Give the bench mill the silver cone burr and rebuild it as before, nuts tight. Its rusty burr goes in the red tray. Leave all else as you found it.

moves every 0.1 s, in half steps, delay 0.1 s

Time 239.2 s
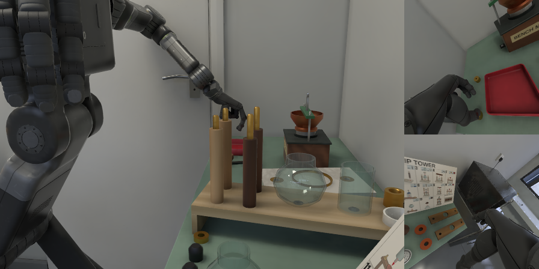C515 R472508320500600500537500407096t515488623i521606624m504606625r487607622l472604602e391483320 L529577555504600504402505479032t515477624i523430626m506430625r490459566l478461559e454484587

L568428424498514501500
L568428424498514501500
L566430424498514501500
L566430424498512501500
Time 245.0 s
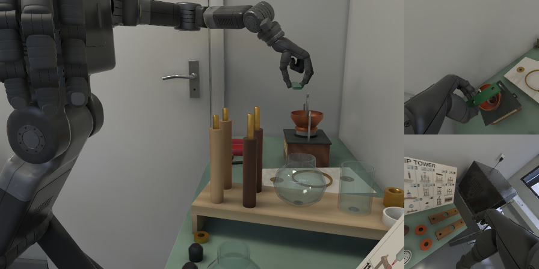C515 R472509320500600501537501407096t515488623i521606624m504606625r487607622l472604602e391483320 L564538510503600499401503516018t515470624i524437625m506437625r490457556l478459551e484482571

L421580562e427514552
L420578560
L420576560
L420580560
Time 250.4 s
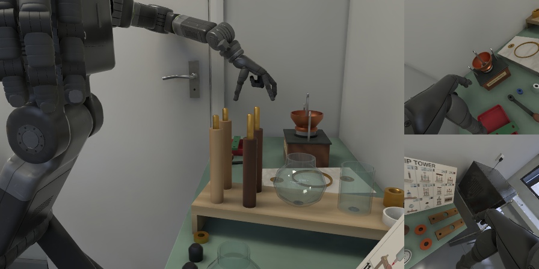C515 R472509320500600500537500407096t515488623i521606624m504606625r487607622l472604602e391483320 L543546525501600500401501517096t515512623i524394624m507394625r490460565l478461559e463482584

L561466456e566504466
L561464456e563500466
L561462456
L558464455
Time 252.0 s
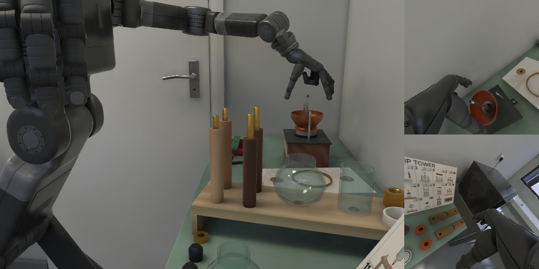C515 R472509320500600501537501407096t515488623i521606624m504606625r487607622l472604602e391484320 L576546500500600501401500516096t515512623i524394624m507394625r490460565l478461559e495488559

L499556503
L499536503
L500520500t500491501i500505501m500506500
L500510500i500511501m500511500
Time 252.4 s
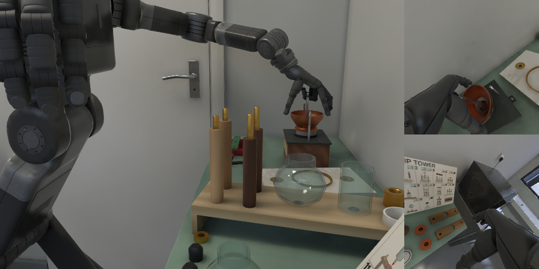C515 R472509320500600501537501407096t515488623i521606624m504606625r487607622l472604602e391484320 L576555500500600500401500516096t515510623i524396625m507395625r490460565l478461559e495491558

Lt500492501i500506501m500511500
Lt500499501i500502500m500505500
Lt500492501m499500500
Lt500485502i499505501m500503500r500500498l501500499
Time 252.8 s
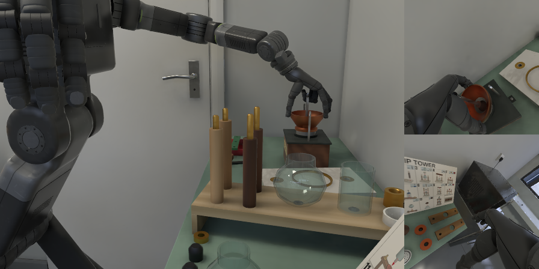C515 R472509320500600501537501407096t515488623i521606624m504606625r487607622l472604602e391484320 L576555500500600500401500516090t515506624i524401625m507401625r490460565l478461559e496492558

Lt500478502i499508502m500507501r500500497l501500497
Li499510502m500510501
Lr500500497
Lr500500497l501499498
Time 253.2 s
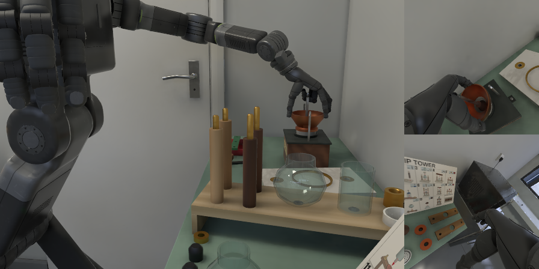C515 R472509320500600501537501407096t515488623i521606624m504606625r487607622l472604602e391484320 L576555500500600500401500516087t515503625i524401626m506400626r490460562l479461556e495492558

L499498503m500510500l501499498
Lt501481501r500500497l500499498
hold
Lr500499497l500500498
hold
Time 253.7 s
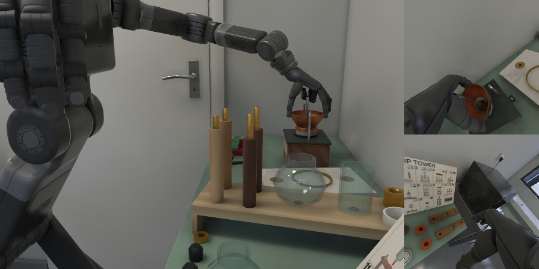C515 R472509320500600501537501407096t515488623i521606624m504606625r487607622l472604602e391484320 L576555500500600500401500516087t515503624i524401626m506401626r491459558l479460553e495492558

Ll500499498
hold
L498498501r499499499
L498494501
L498486501
L499472503r500499499l500499499
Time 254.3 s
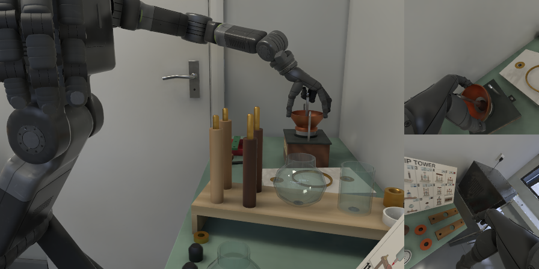C515 R472509320500600501537501407096t515488623i521606624m504606625r487607622l472604602e391484320 L576555501500600501401500516087t515503624i524401626m506401626r490458557l478459552e495492558

L501458502
L500440500
L500424500e501466506
L498414501e501462506
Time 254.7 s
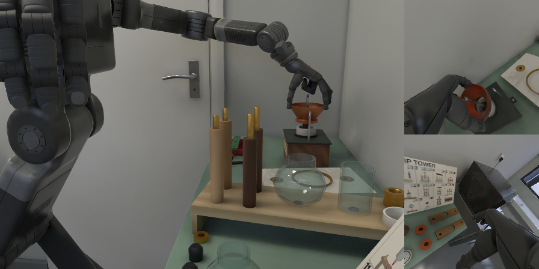C515 R472509320500600501537501407096t515488623i521606624m504606625r487607622l472604602e391484320 L576545500500600500401500516087t515503624i524401626m506401626r490458556l478458551e495488559

L498414501e499460507
L498418501
L500424500
L501440502
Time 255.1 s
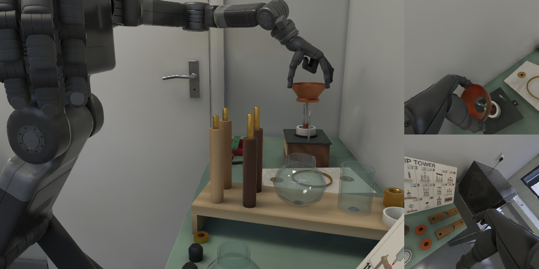C515 R472509320500600501537501407096t515488623i521606624m504606625r487607622l472604602e391484320 L576530500500600500401500516087t515503624i524401626m506401626r490458556l478458551e495481560

L500458500
L498478501
hold
hold
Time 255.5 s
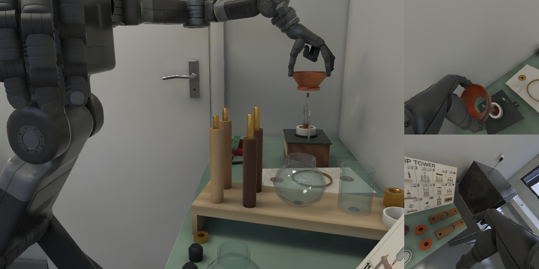C515 R472509320500600501537501407096t515488623i521606624m504606625r487607622l472604602e391484320 L576525500500600500401500516087t515503624i524401626m506401626r490458556l478458551e495479560

Lt499482501r500499500
hold
L499490503
L500478504
L496470520500504500500
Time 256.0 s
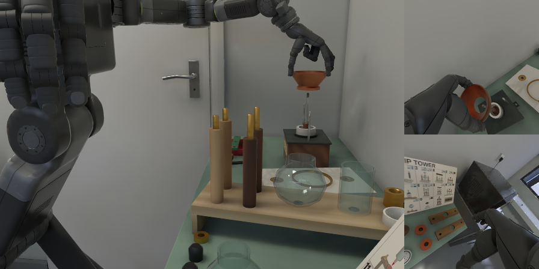C515 R472509320500600501537501407096t515488623i521606624m504606625r487607622l472604602e391484320 L576524500500600500401500516087t514503624i524401626m506401626r490457556l478458551e495479560

L490474549500510500500
L485496580500514500500
L483526599500514500500t501481501
L481552609500514500500e442516554
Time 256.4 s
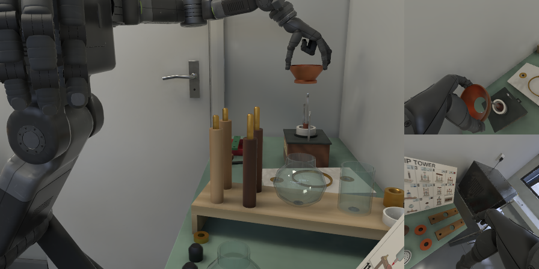C515 R472509319500600501537501407096t515488623i521606624m504606625r487607622l472604602e391484320 L574522510500600501402500522087t514503624i524401626m506401626r490457556l478458551e489479568

L482562611502514499500e440514551
L483568603501514497500e445512544
L483580594500514500500
L486592578500514500500
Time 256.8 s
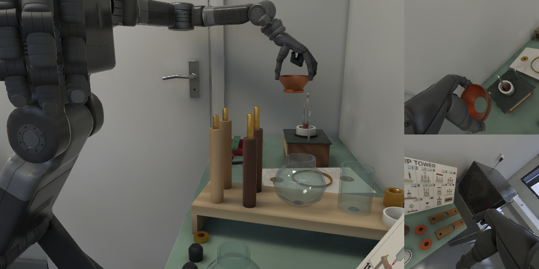C515 R472509320500600500537501407096t515488623i521606624m504606625r487607622l472604602e391484320 L571535530501600501405501531087t514503624i524401626m506401626r490457556l478458551e478482576

L490602562500514500500
L493614541502514499500
L497622521502514499500
L499620507502514499500
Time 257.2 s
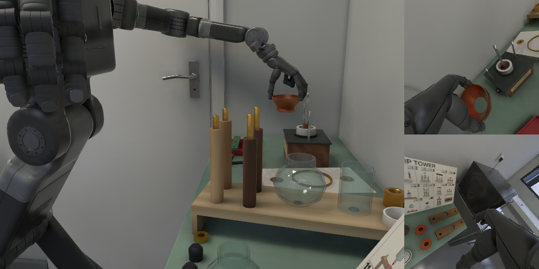C515 R472508320500600500537500407096t515488623i521606624m504606625r487607622l472604602e391484320 L569555541501600501408500540087t514503624i524401626m506401626r490457556l478458551e476489576

L498618501502512499500
L500602500500510500500
L499580498t502482501i499510501e517536474
L500554500499504498500e513524481
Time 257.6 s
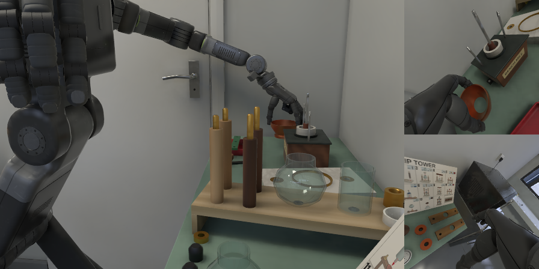C515 R472509320500600500537501407096t515488623i521606624m504606625r487607622l472604602e391484320 L569577542501600501412500547087t514503624i524401626m506401626r490457556l478458551e480498572

L500532500
L500518500
hold
hold
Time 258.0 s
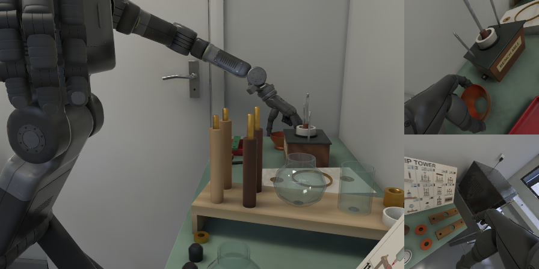C515 R472509320500600501537501407096t515488623i521606624m504606625r487607622l472604602e391483320 L569583542502600501412501548087t516503624i524402625m506401625r490457556l478458551e481500570

hold
Lt500486501i499507501m500507500
L498496501t500495501i500502501m500502500
Lt500501500i500499500m500499500
L500494500t500501500i500499500m500499500
L500494500t500502500i500498500m500498500
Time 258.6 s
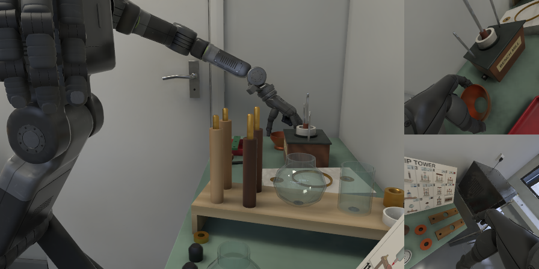C515 R472509320500600500537501407096t515488623i521606624m504606625r487607622l472604602e391483320 L569583542501600501412501548090t515505624i524400625m506400625r490457556l478458551e481500570

Lt500502500i500498500m500497500
Lt500506499i500495499m500495500r500501501l500501501
Lr500501502
Lr500502506l501502505
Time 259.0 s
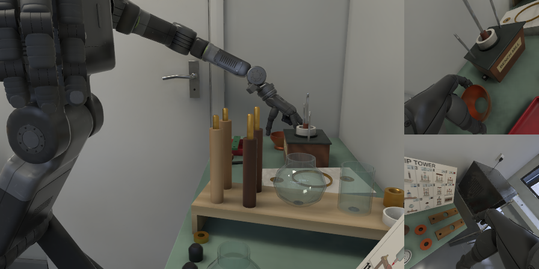C515 R472509320500600500537501407096t515488623i521606624m504606625r487607622l472604602e391483320 L569582542502600501412501548096t515510623i524397625m506396625r490457556l478458551e481500570

Lr500501504l500501503
Lr500503504l501502506
L500498500r500501505
L500494500l501501504
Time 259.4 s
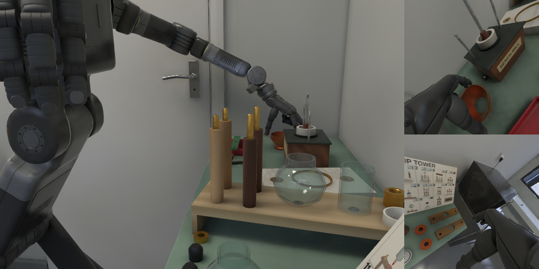C515 R472509320500600500537501407096t515488623i521606624m504606625r487607622l472604602e391483320 L569582542502600501412501548096t515512623i524395624m506395625r490460562l478461556e481500570

L500486500t500490502i500508501m500504500r500499504
L500470500498502501500t500485502i500513501m500510500
L501448502497504504500t500484501i500514501m500512500l500500501
L501418502492506506500t500489500i500511500m500512500
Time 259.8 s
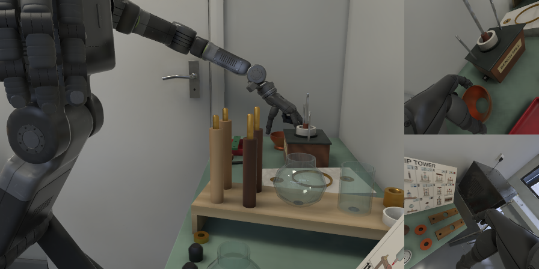C515 R472509320500600500537501407096t515488623i521606624m504606625r487607622l472604602e391483320 L569579542501600501412501548083t515501625i524405626m506401625r490460566l479461559e480498572

L503396501488510508500t500497500i500504500m500510500
L503380496485512510500t499498500i500503500m500505500
L504380485483512510500t500497500i500499500m500499500
L508384465483512510500t500491500i500502500m500500499r500500499l500500499e520468495
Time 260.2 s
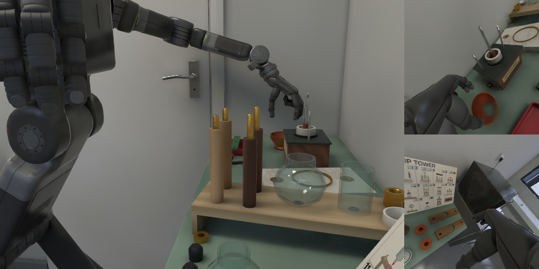C515 R472509320500600500537501407096t515488623i521606624m504606625r487607622l472604602e391483320 L569560541496600493416500554068t515495625i524412626m506412625r490460566l479461560e479492574

L514400440482514513500t500501500i500499500m500501500l500499500e534472479
L519420414482514513500t500496500i500504500m500505500l500500499
L522442397485514514500t500503500i500501500m500502501l500500501
L524456387486512513500m500501500
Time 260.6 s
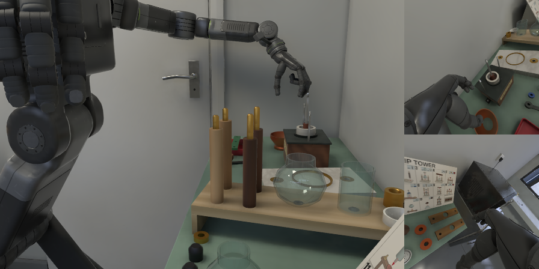C515 R472508320500600500537500407096t515488623i521606624m504606625r487607622l472604602e391483320 L571542529487598482421501561062t515491625i524414626m506413625r490460566l479461559e486488569

L524462387485512511500r500500501
L523466385485512511500
L519484400487510510500
L511524439491506509500l500500499e533514453
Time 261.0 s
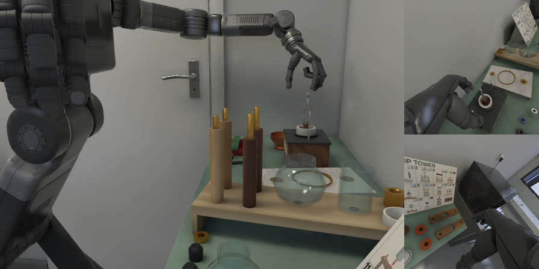C515 R472509320500600500537501407096t515488623i521606624m504606625r487607622l472604602e391483320 L575535507478594475426500567064t515492625i524414626m506414625r490460566l478461560e497489557

L505564478495504504500e515526471
L500586500
L499586503
L497586504
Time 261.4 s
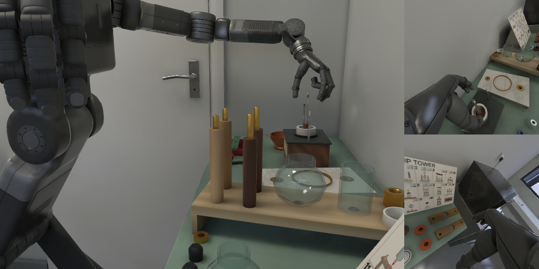C515 R472509320500600501537501407096t515488623i521606624m504606625r487607622l472604602e391484320 L577546501474593473428500569064t515492625i524414626m506414625r490460566l478461559e499495552

L498582501
L498576501
L501562502
L501544502
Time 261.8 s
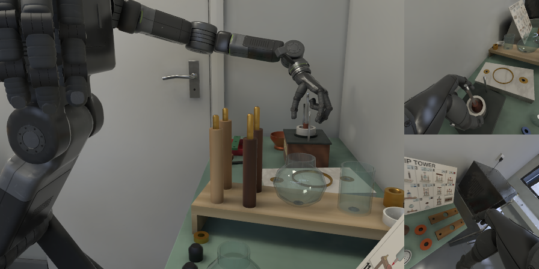C515 R472509320500600501537501407096t515488623i521606624m504606625r487607622l472604602e391484320 L576561501474593473428500569064t515492625i524414626m506414625r490460566l478461559e499502547

L501524502t500497500i500504500m500504500
L498510501t500491500i500509500m500510500
Lt500498500i500501500m500501500r500500499
L498500501t500493500i500503500m500503500r500500498l501500499
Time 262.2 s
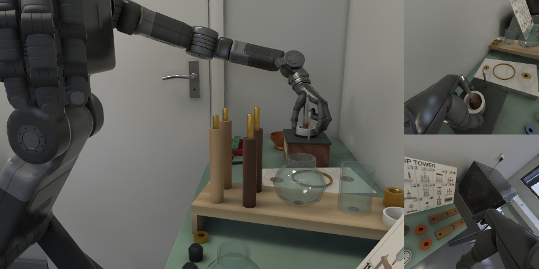C515 R472509320500600501537501407096t515488623i521606624m504606625r487607622l472604602e391484320 L577566501475593473428500569054t515488625i524419626m506419625r490460566l478461559e500504546

Lt500495499r500500497l501499498
Lt500492499i500504499m500505499r500500497l501500497
Li500504499m500506499r500500497l500500498
Lt501493499i499506499m500507499l500500498
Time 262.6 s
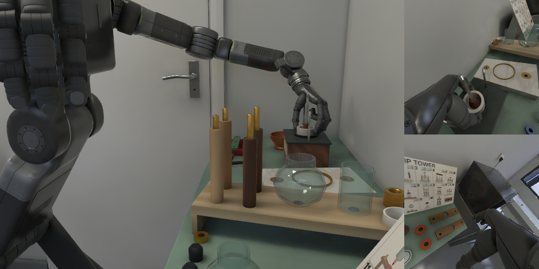C515 R472509320500600501537501407096t515488623i521606624m504606625r487607622l472604602e391484320 L577566501475593473428500569051t515485624i524420625m506418625r491460562l479461556e499504546

Lt501492499m500508499r499499498l500499498
L499498503t501490499i499506500r499499498
L499494503t501489499m500508499r500499498l500499498
L497486504t501488499i500507500m500509499r500499498
L497470504t501487498i500508499r500499498l500499498
